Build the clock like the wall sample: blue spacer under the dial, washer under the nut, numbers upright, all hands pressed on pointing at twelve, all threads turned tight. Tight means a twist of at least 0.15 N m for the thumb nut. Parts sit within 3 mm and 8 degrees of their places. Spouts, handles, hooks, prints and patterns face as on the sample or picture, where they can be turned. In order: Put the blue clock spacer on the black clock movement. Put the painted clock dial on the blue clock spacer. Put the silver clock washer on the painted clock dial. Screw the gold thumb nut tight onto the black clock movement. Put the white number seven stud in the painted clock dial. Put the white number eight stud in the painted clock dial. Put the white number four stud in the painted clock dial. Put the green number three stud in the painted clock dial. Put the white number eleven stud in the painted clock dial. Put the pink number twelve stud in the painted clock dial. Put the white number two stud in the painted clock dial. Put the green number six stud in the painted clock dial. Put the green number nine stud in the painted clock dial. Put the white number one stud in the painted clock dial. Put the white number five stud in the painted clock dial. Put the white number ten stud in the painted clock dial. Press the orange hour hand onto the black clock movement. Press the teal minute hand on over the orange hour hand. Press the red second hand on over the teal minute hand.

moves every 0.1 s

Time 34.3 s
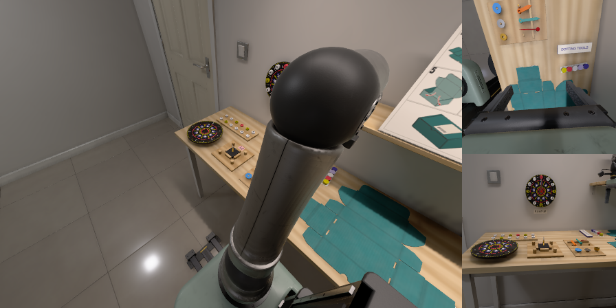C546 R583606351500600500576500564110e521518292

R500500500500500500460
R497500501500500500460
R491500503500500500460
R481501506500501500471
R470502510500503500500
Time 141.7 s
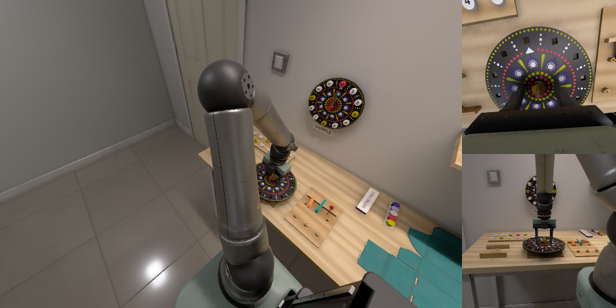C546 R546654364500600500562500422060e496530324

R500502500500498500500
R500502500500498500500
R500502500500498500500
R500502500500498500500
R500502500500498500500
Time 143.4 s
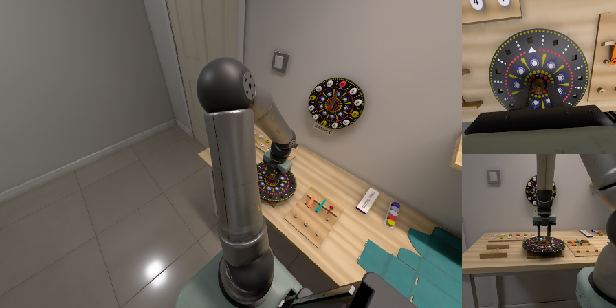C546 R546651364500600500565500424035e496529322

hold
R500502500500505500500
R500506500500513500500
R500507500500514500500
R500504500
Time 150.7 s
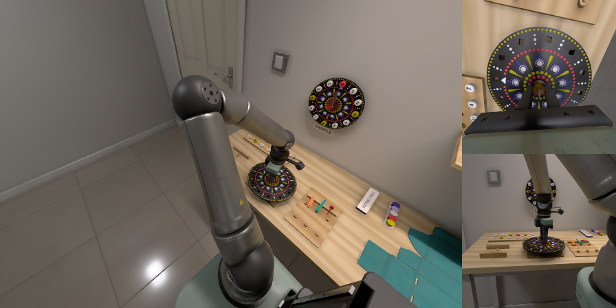C546 R546653364500600500445500417024e481539332

hold
hold
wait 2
R500500500499493500500
R500500500499486500500
R500500500500483500500
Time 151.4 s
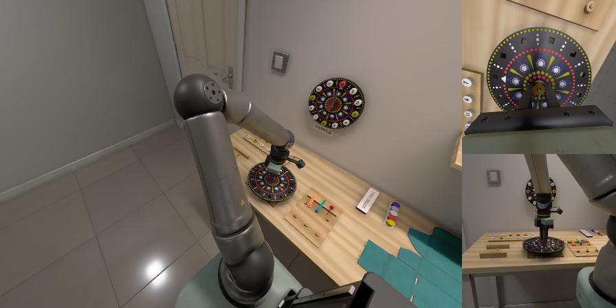C546 R546653364500600500456500410024e482538331

R500500499500482500500
R500500500500481500500
R499500500500480500500
R499500500500480500500
R499500500500481500500
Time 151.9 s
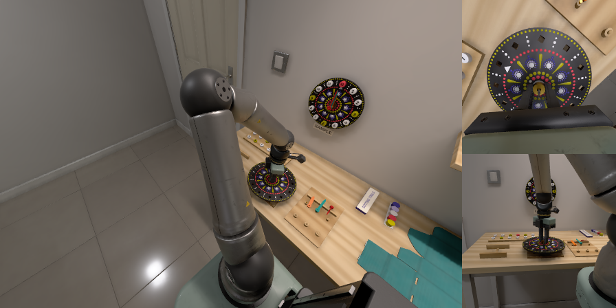C546 R546653364501600500489500401023e487535329

R499500500500482501500
R499500500500482501500
R499500499500482500500
R499500499500482500500
R499500499500482501500
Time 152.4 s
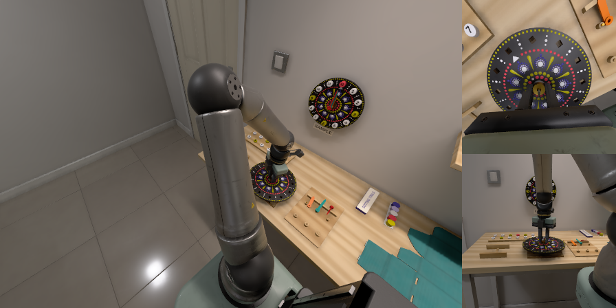C546 R546653364501600500520500402023e491532326

R500500500499482501500e505498499
R499500500499482500500
R499500499500484500500
R500500499500490501500
hold
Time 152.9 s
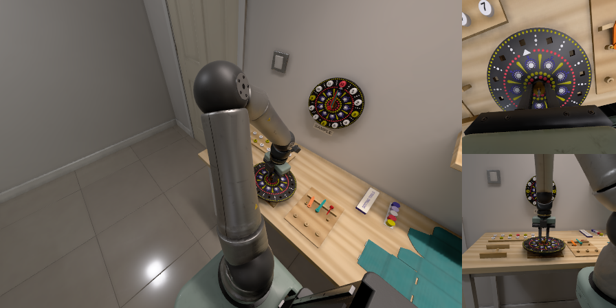C546 R546653364500600500548500413023e494531325

hold
R500500500500508500500
R500500500500515500500
R500500500500517500500
R500500500500517500500
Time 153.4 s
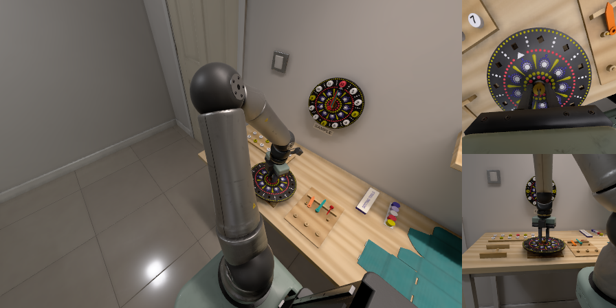C546 R546653364500600500529500404023e492532326

R500500500500517500500
R499500500500517500500
R500500500500517500500
R500500500500517500500
R500500500500517500500
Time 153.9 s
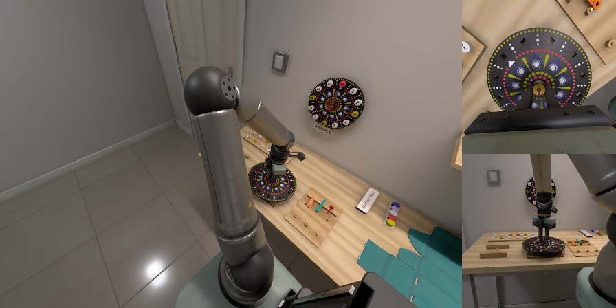C546 R546653364500600500496500400023e489534328

R499500500500517500500e490506505
R499500500500517500500
R499500500500517500500
R500500500500517500500
R500500500500517500500
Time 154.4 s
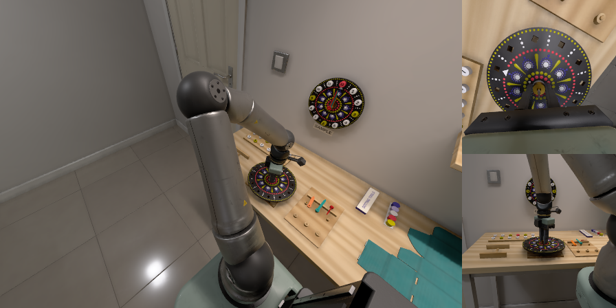C546 R546653364500600500465500406023e484537330

R500500500500518500500
R500500500500517500500
R500500500500511500500
hold
hold
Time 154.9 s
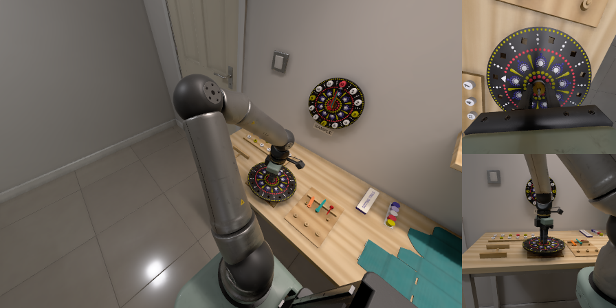C546 R546653364500600500449500414023e482539331

hold
hold
R501500499
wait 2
R501500499500507500500
R501500499500512500500
R500500499500514500500
R500500499500513500504
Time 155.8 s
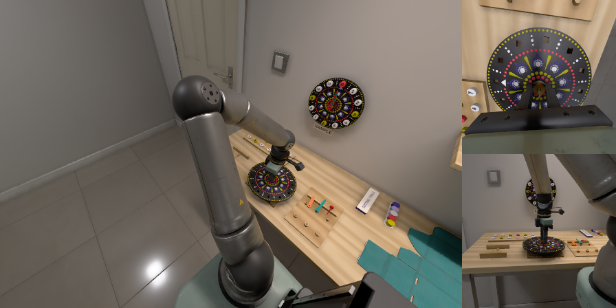C546 R546653364500600500438500422025e481540332

R500500499500509500500
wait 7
R500500500500500500490
hold
hold
hold
hold
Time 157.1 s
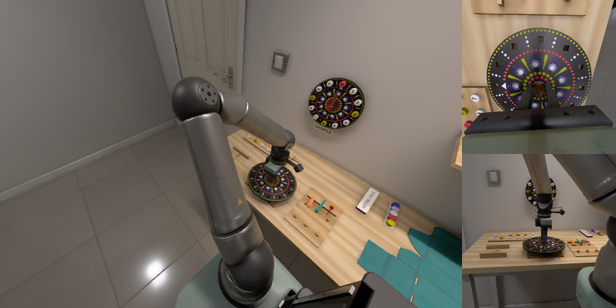C546 R546653364500600500432500426024e480540333

R500500500500500500510
R500500500500500500508
hold
hold
R500500500500498500500
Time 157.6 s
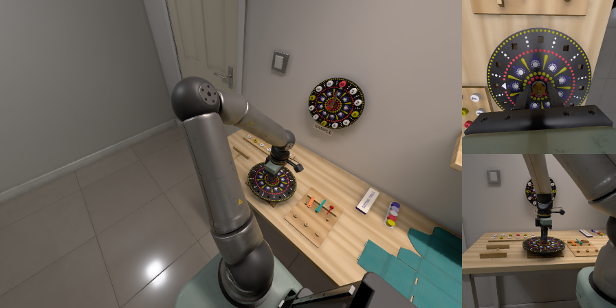C546 R546653363500600500432500426032e480540333

R500500500500492500500e500500500
R500500500500488500500
R500500500500487500500
R500500500500490500500
hold
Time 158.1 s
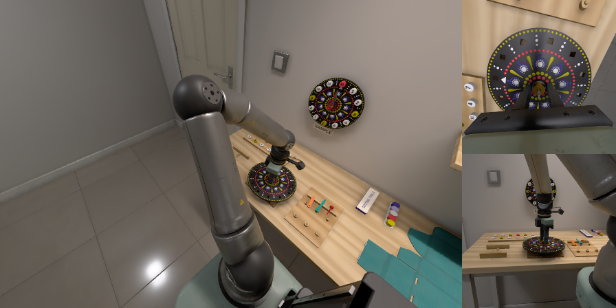C546 R546653364500600500448500415032e482539332

hold
hold
R500500500500500500494
hold
R500500500500500500494
hold
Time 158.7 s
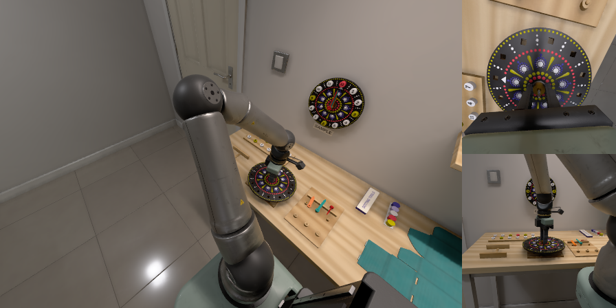C546 R546653364500600500448500415024e482539332

R500500499500500500494
hold
R500500499500504500494
R500500499499512500500
R500500499499514500500
hold
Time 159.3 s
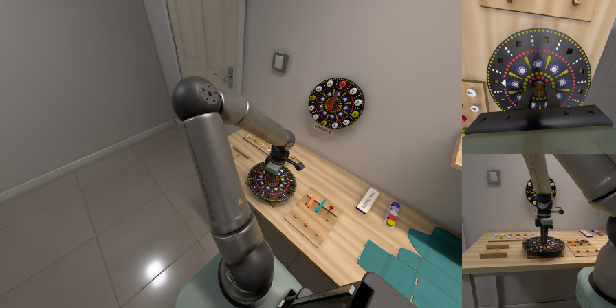C546 R546653363500600500438500421024e480540332

R500500500500503500504
hold
hold
hold
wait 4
R500500500500501500511
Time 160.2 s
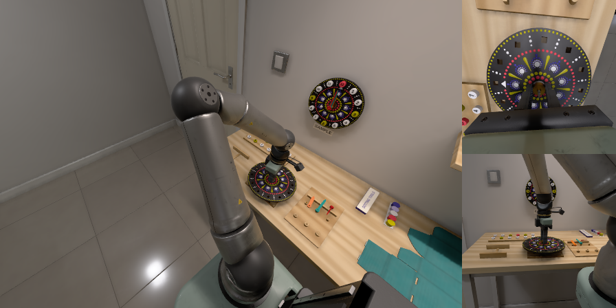C546 R546653364500600500437500422024e480540333

hold
hold
hold
R500497500
R500493500
R500486501500499500500
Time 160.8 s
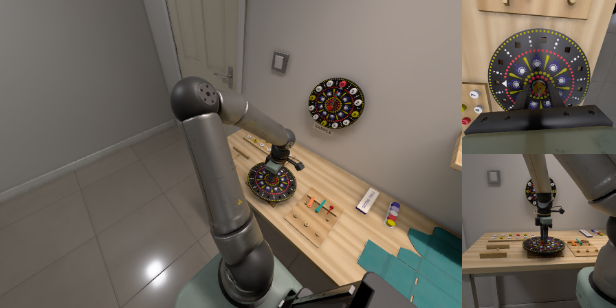C546 R546651364500600500436500423035e480540332

R501477502500497500500
R504469506500493500500
R508465512500486500500
R512467519500479500500
R515472524500473500500
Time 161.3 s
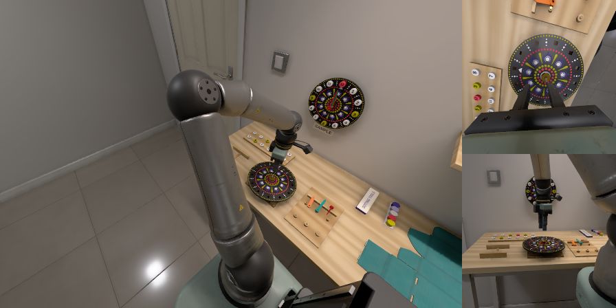C546 R549635369500600500454500411035e482534325

R517481527500470500496
R518489528500469500500e520504514
R518496528500469500500
R517502527500469500500
R518507527500469500500
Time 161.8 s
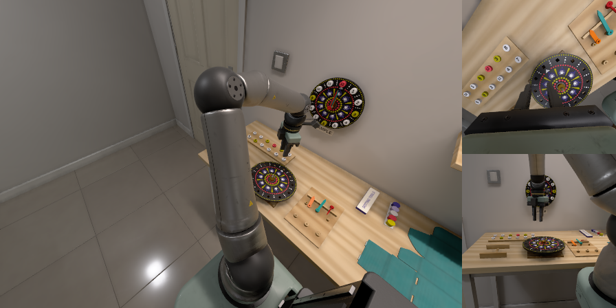C546 R559630384500600500512500401031e494536332

R518514528500469500500
R517523527500470500500
R515532524501473500500
R512536519501478500500
R508537512500486500500
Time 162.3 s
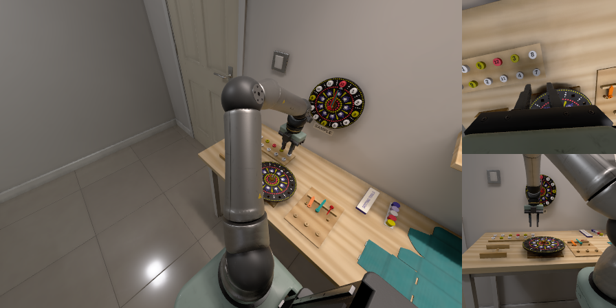C546 R568643397500600499561500420031e506545344

R504532506500493500500e506516515
R502521503501497500500e501511510
R500512501e500505505
R500507500e501502502
R500504500
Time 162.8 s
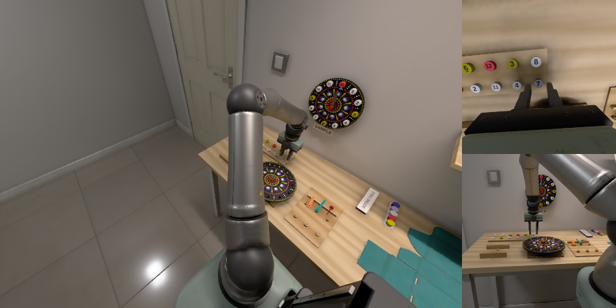C546 R569655399500600500566500425031e509551350

hold
hold
hold
R499505500
R499510500
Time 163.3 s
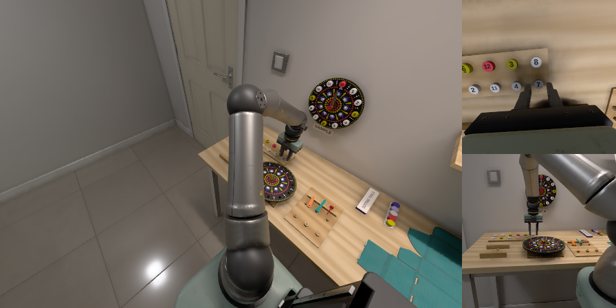C546 R569657399500600500566500425031e509551350

R500511500
R500510499
R500507499
R500503500
hold
R500500500500500500469
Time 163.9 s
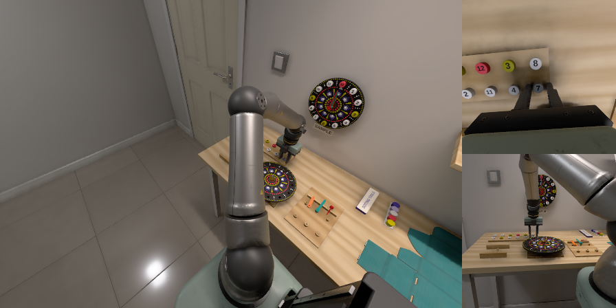C546 R569660399500600500566500425031e509553351

hold
hold
hold
R500499500
R500495500
R499489500
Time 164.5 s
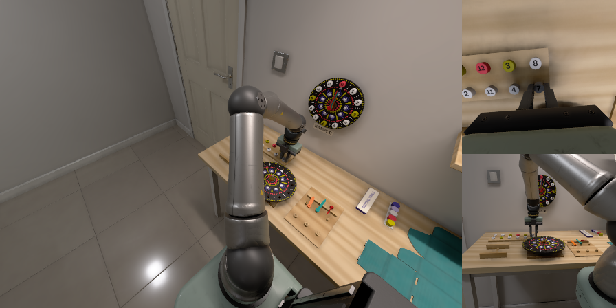C546 R569659399500600500566500425020e509553351

R495481496
R490475491
R479473482
R469476472
R463481467
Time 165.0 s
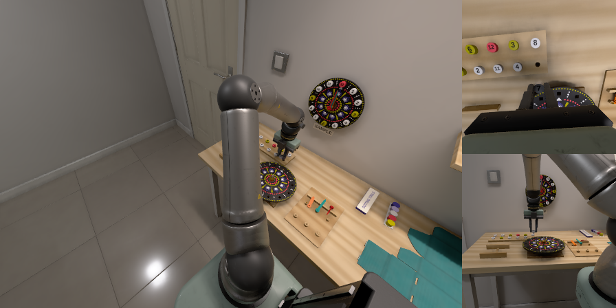C546 R560647391500600500566500425020e502541340

R461487465499501500500e475474463
R460493465
R460496465
R460500464
R460503464500501500500
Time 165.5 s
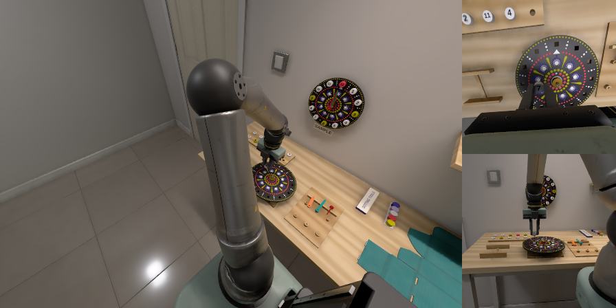C546 R538643372500600500565500424020e492528318

R464508467
R469511472
R480512483
R490512491
R496509497
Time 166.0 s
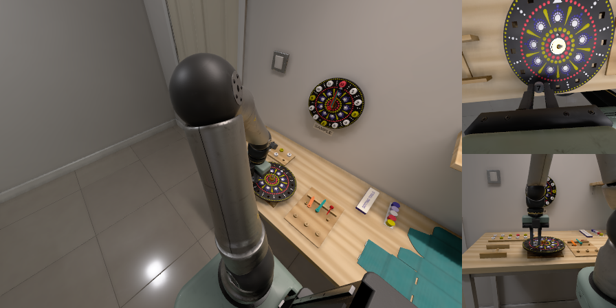C546 R524649360500600500564500424020e490524308

R499505499
hold
R500501501
hold
hold
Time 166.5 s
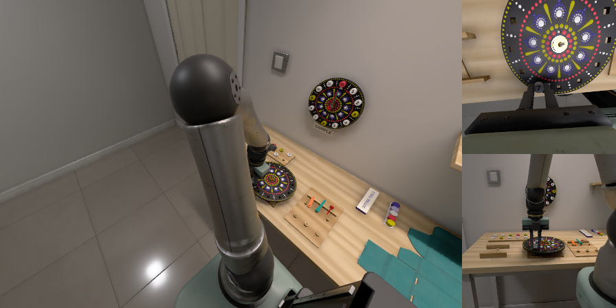C546 R523650360500600500565500424020e489524309

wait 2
R499501499
R499502499
R499503500
R500503500
R500503500
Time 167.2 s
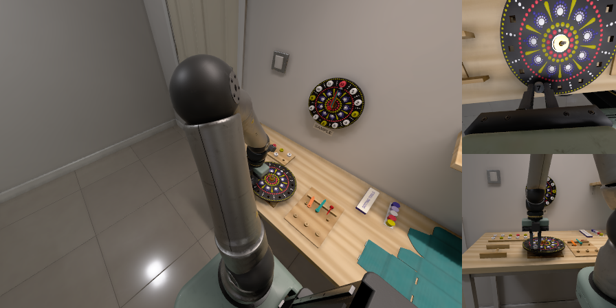C546 R523651359500600500565500424020e489524310

R500502500
hold
hold
R500504500
R500508500
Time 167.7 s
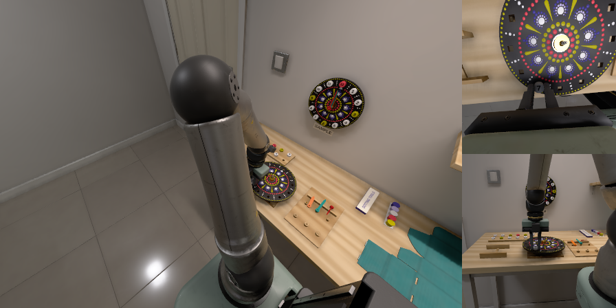C546 R523652359500600500565500424020e489525311

R500508500
R500507500
R500506500
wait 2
R500503500
R500501500500500500511e497502501
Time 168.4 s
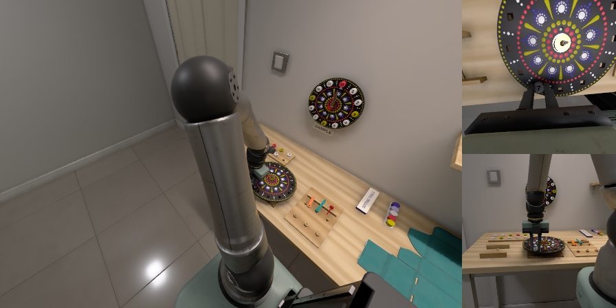C546 R523653359500600500564500424023e489525312

R500500500
hold
hold
R500499500
R500495500
R502491502
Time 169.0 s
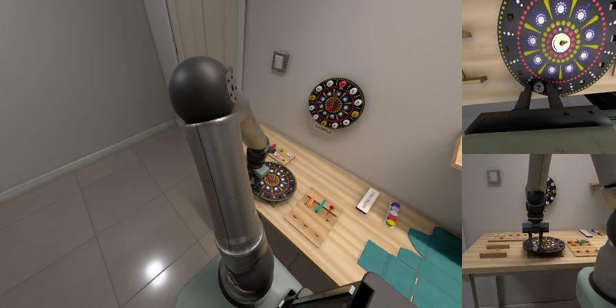C546 R523652359500600500564500424031e488525311

R509487508
R517485516
R527487524
R534491530499499500500
R538495534
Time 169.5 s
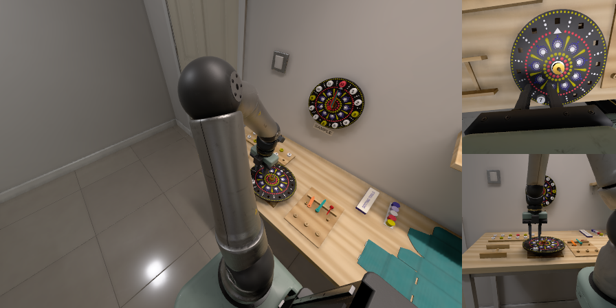C546 R532646368500600500565500424031e491527317

R539497535
R539499535
R539500534
R539502534501499500500e517523534
R539504534
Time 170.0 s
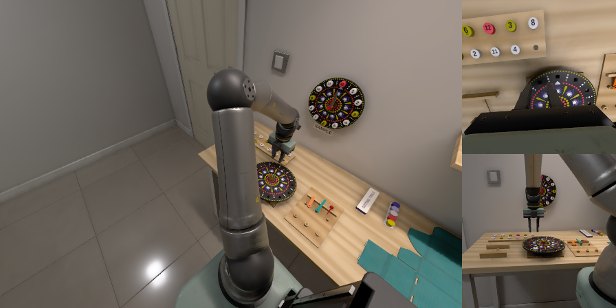C546 R557645388500600499566500425031e499539337

R538506534
R537508534
R534512530
R529515525
R518514516
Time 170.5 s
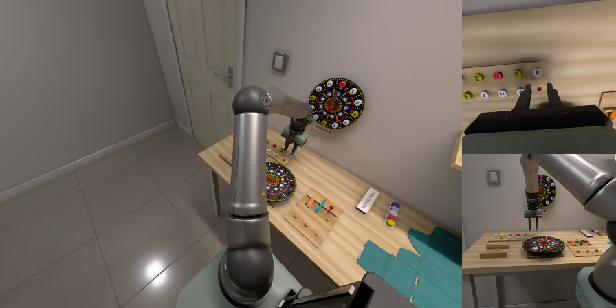C546 R576651405500600499566500425031e514554352

R508512508
R502508503
R501506501
hold
hold
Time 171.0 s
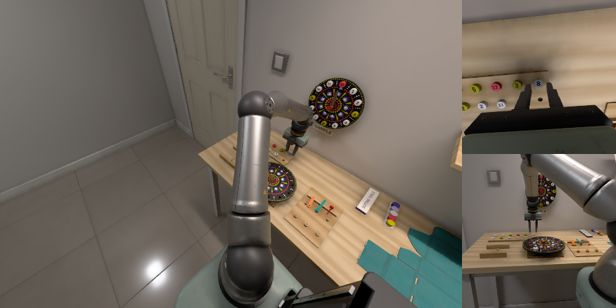C546 R578655407500600500566500425031e516558354

hold
R500505500
R500510500
R500511500
R500510500
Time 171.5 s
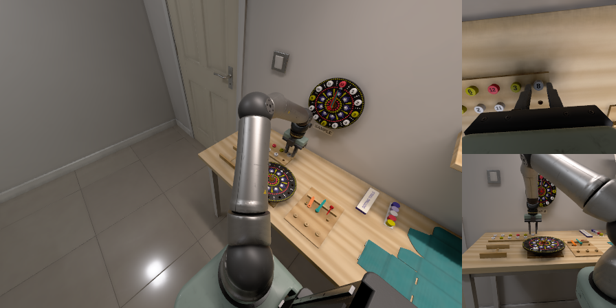C546 R578658407500600500566500425031e516559355

R500507500
R500503500
hold
R500500500500500500469
hold
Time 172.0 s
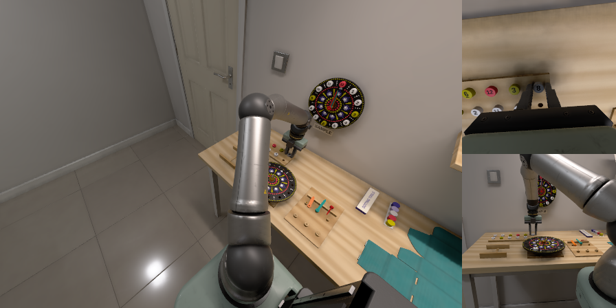C546 R578660407500600500566500425020e517560356

hold
hold
hold
R500496500
R499490499
R496483497e493492495
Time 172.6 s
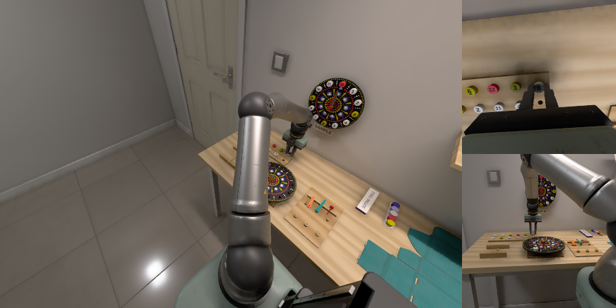C546 R578657407500600500566500425019e516559355

R491477494
R481474488
R471475480
R464480475
R461486473
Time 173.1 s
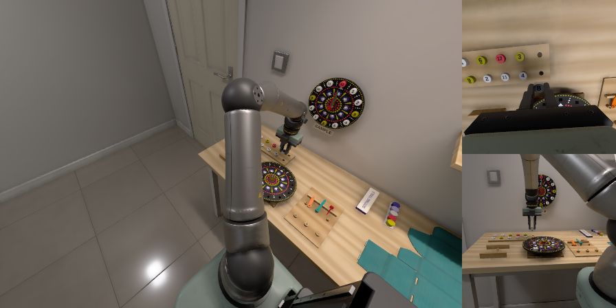C546 R564645398500600500566500425019e506546345

R459491473
R459493472e474478471
R459496471499501500500
R459499472
R459503472
